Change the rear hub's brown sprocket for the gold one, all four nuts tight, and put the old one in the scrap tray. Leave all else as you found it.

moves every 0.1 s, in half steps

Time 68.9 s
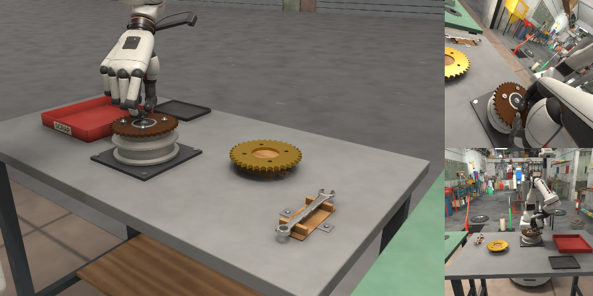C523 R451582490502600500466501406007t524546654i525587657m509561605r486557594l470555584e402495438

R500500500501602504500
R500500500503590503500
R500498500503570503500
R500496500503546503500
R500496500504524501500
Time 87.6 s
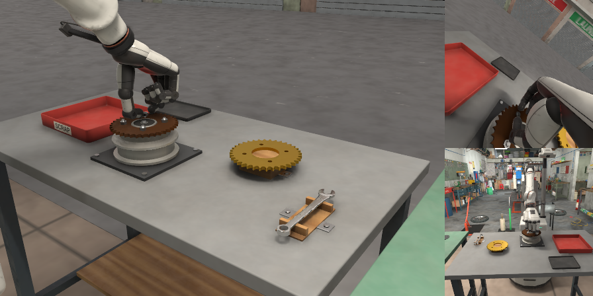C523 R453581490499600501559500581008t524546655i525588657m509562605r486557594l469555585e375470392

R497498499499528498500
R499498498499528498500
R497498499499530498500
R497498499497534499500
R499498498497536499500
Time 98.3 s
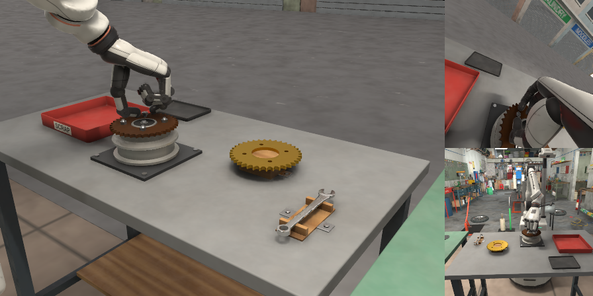C523 R452581489501600503588498547008t524546655i525588657m509561605r486557593l470555585e373470392

R499498498497560499500
R497500499497574499500
R497500499497584499500
R496500501497592499500
R496500501497594499500
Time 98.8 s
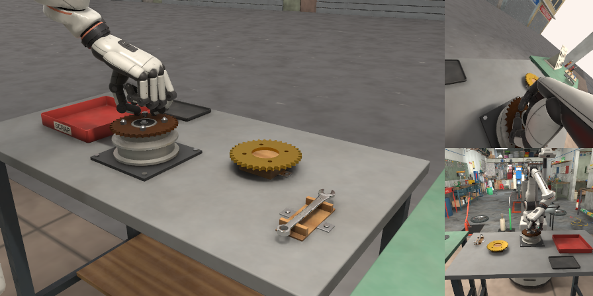C523 R452581489502600502597498477008t524546655i525588657m509561605r486557593l470555585e378473406

R496502501496598499500
R496502501496602501500
R496502501496606501500
R496502501497608503500
R496504501497608503500
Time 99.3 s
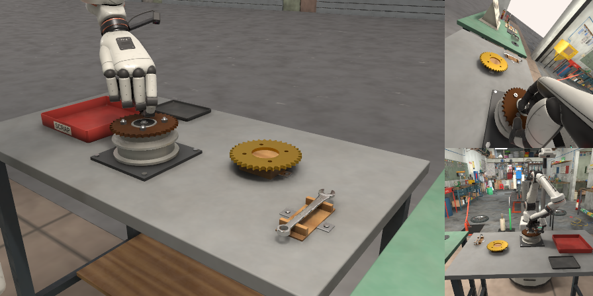C523 R451581489503600499545497411008t524546655i525588657m509561605r486557593l470555585e390486431

R498502501497608503500
R499502503499610504500
R499502503499606504500
R501502502499600504500
R502500499501596504500
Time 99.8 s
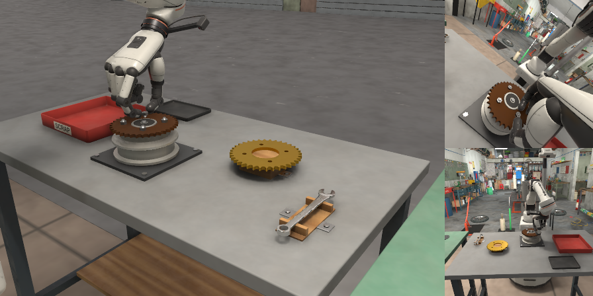C523 R451582490499600495440496420008t524546655i525588657m509561605r486557593l470555585e408501440

R502498499503580503500
R500496500503558503500
R500498500503534503500
R499498498
hold
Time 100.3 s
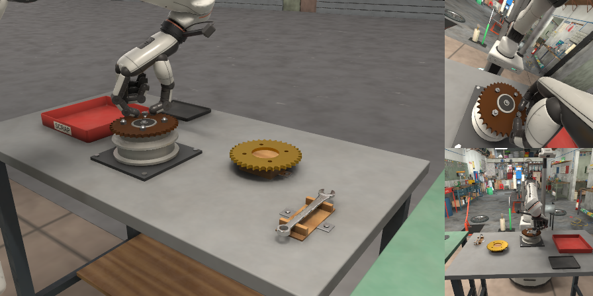C523 R451582491496600497410495456008t524546655i525588657m509561605r486557593l470555585e414501436

hold
Ri500499500
Rt500505500i500494500
hold
Ri501494500
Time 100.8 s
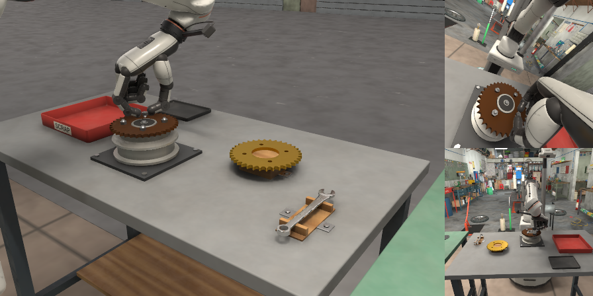C523 R451582491495600498411495456002t524550655i525584657m509561605r486557593l470555585e414501435

R499498498500498500500t500503500i501494499
Rt500498500i501494500
R497498499500498500500t500499499i500499499
R499498498t500501498i500498498m500500499r500500499l500500499
R499498498500496500500t501504498i501496497m500500495r500500496l501500496
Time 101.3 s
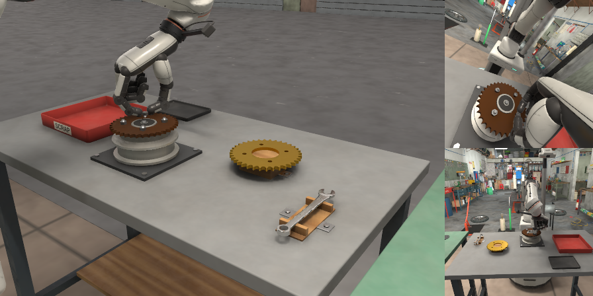C523 R451582491495600498411495454000t524549654i526581657m509561604r486557593l470555584e413501436

R499500498500486500500
R499498498502470499500t501504499i501495498m500500495r500500496l501501496
R499498496500444500500t500504499m500500495r500500496l501501496
R499500496499420498500r500500496
R499502496499404498500m500500496r499501496l500501497
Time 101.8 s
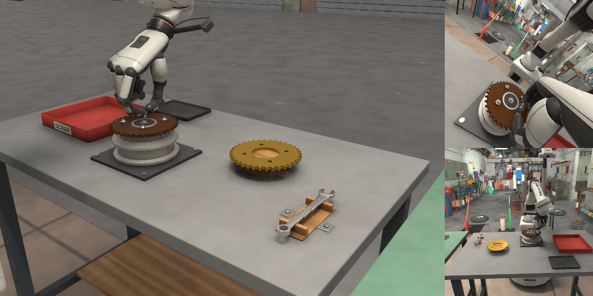C523 R451582490497600498437496422000t524551654i526580656m509562596r487557586l471556578e409501439

R498500494497396499500m500500496r499501496l500501497
R498500494497392499500
R500500494497390497500m500501496r500501497l500501497
R501500496499390496500
R501500496499392498500
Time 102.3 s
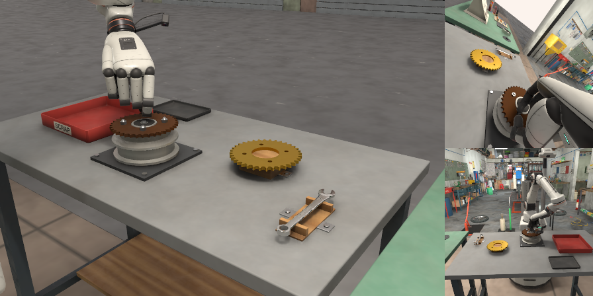C523 R451582489502600496542496410000t524551654i526579656m509563591r486558581l469558574e392487433

R502500495499394498500m500502498r499502498l500501498
R502500495499398498500
R501500497501402497500
R501500497502402499500r500502499
R503500497502406499500
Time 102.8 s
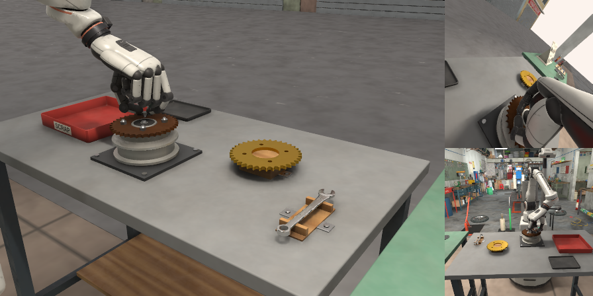C523 R452581489504600498596495474000t524550654i526579656m509564589r485560580l469559572e379474409

R501500497504410499500
R501500497504420499500
R501500497502428499500
R499502498503436501500
R499502498504448501500
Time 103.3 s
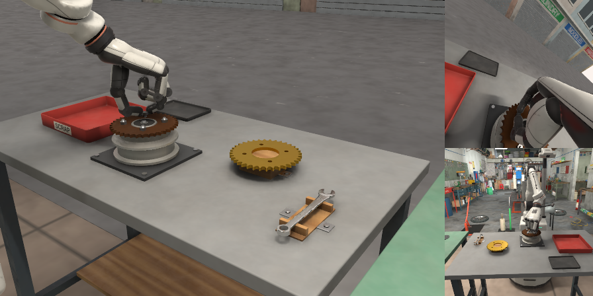C523 R452581490504600502589496546000t524551654i526579656m509564589r486561579l469559572e373470392

R501500497504460499500
R501500497502468499500
R499502498503472501500
R501502497503476501500
R501502497503478501500
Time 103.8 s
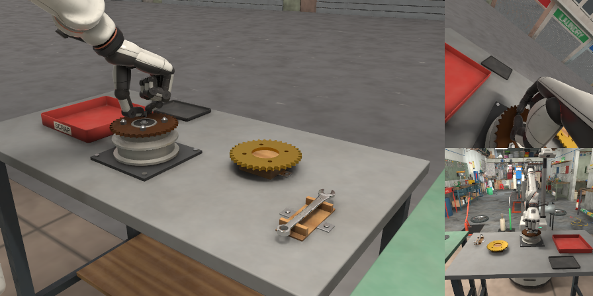C523 R453581490504600504569494573000t524551654i526579656m509564589r486561579l469559572e372470390

R499502498500480500500
R499502498500480500500
R499502498503480501500
R499502498503478501500
R499502498501474502500
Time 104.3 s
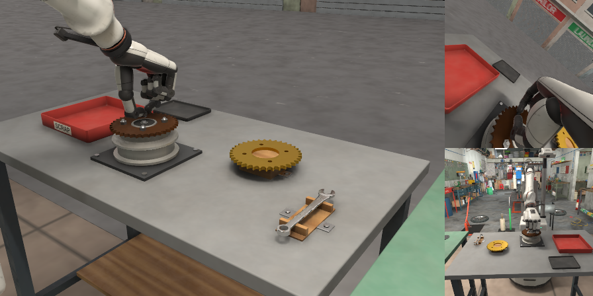C523 R453581490504600505552494585000t524551654i526579656m509564589r486561579l469559572e374470391

R500500500501470502500
R500502500501466502500
R500502500501458502500
R500500500503452501500
R500500500503440501500
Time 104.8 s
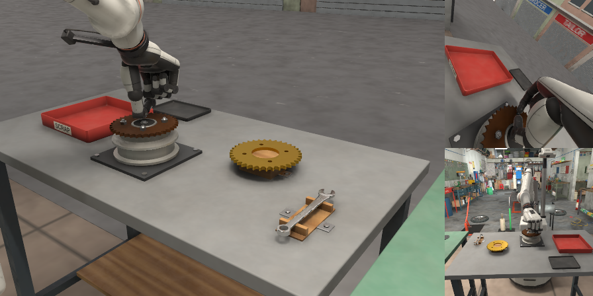C523 R453581490502600505515494599000t524551654i526579656m509564589r486561579l469559572e380471394

R500502500501430502500
R500502500499420503500
R498502501499412503500t502504499
R500502500499418504500
R500502500499436504500
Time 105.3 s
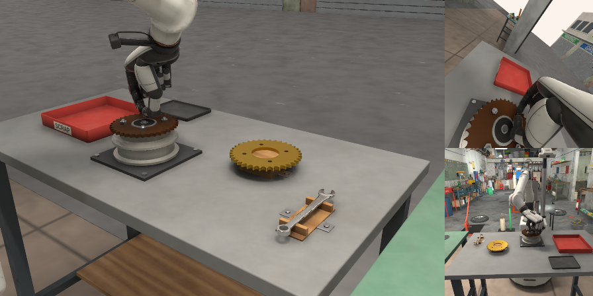C523 R453581491499600506444495583000t525551654i526579656m509564589r486561579l469559572e397477406

R500500500499458504500
R497498499497478503500
R497496499497488503500
R499494498499492503500
R499492498501492502500t500505498i500496499
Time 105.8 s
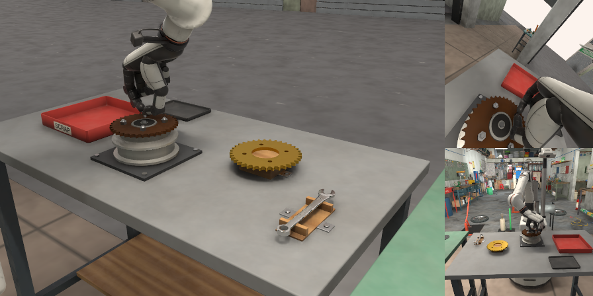C523 R452580491497600505430495571000t525551655i526579656m509564589r486561579l469559572e403481411

R499490496498492501500
R499486498498492501500
R500482500500492500500
R497476499500490500500
R497468499500490500500
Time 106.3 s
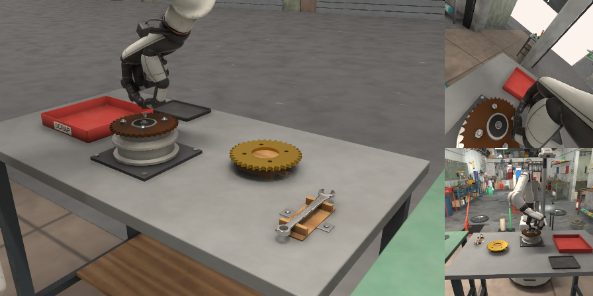C523 R452576491497600504425495565000t525551654i526579657m509564589r486561579l469559572e404482412

R499474498
R499488498
hold
Rt500502499i500498499m500499502r500499502l501499502
R499498498500498500500m500498505r500499504l501499503
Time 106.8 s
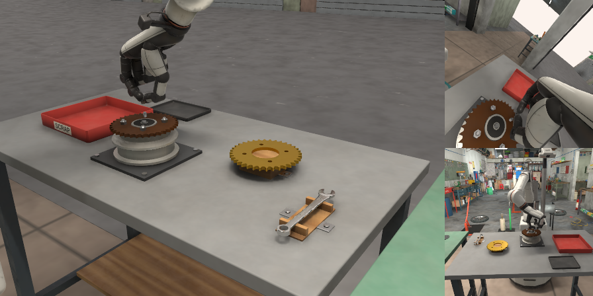C523 R452573491497600504423495563000t525551654i526579657m509564590r486560580l469559573e404482412

Rm500498506r500498504l501499504
Rr500499503l501499503
hold
hold
R502498516500518500500m500500502r500500501l501500501
R505498538500538500500
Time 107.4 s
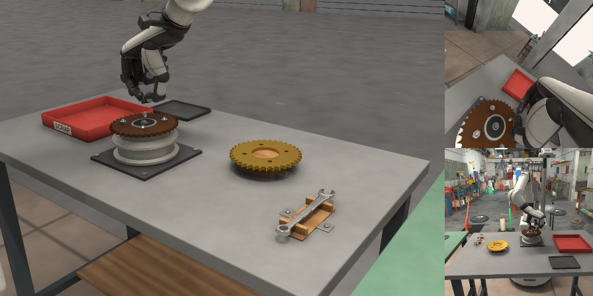C523 R452573492497600504424495564000t525551654i526579657m509562595r486559584l470557577e404482412

R507498555500552500500
R507498566502562499500
R507496567503566497500t500503498i501497498m500501499r500500499
R509494565503564497500m500501498r500500498l500501499
R507494561505560496500t500504498i501496498m500501497r499501497l500501498
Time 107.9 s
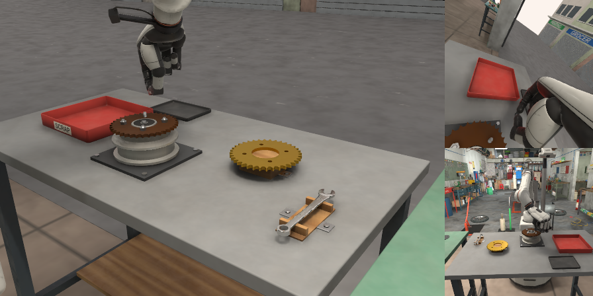C523 R455573510497600503473496596000t525551654i526579657m510563595r486559585l470557577e398479411

R507496559505556496500m500500496r499501497l500501497
R506496553505550496500m500500496r500501497l500501497
R507496549502546495500m500501496r500501497
R504496541502542495500l500501498
R504496539503538497500
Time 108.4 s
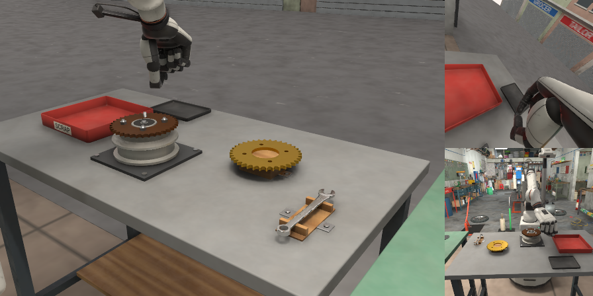C523 R457573524500600504519496598000t524551654i526579657m510564590r486560580l469559573e392478413

R502496535503534497500
R504496535501530497500
R503496531501528496500
R504496528501528496500
R502496529501528497500
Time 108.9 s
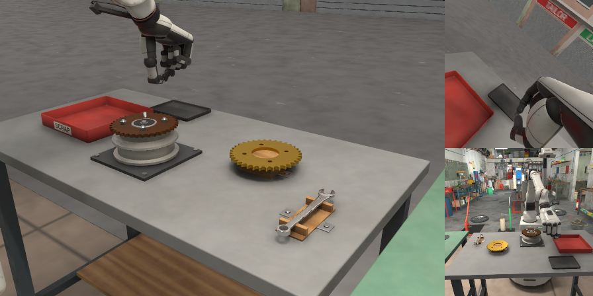C523 R458573534502600505546495589000t524551654i526579657m510564589r486561580l469560573e391479417

R502498529501528497500
R503498531501528497500
R503498533499530498500
R505498537499536498500
R505498543499542498500
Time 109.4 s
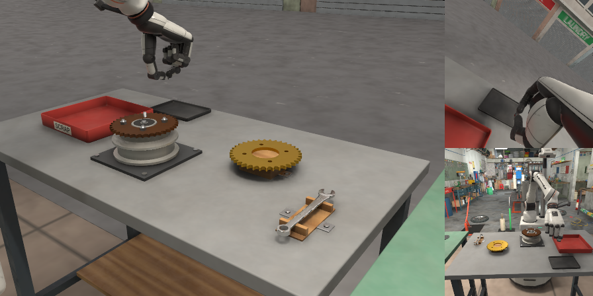C523 R459573543502600504570495571000t524551654i526579657m510564589r486561580l469560573e390482425

R507500555501550497500
R511504564499560496500
R511516564499558496500
R508526557499552496500
R506542540499540498500
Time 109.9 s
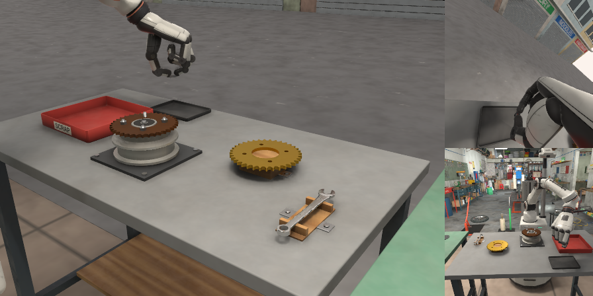C523 R462576559504600503596495528000t524551654i526579657m510564589r486561580l469560573e392499447

R502560523499522498500
R502562506499508498500
R500548500
R499530498
R499510498
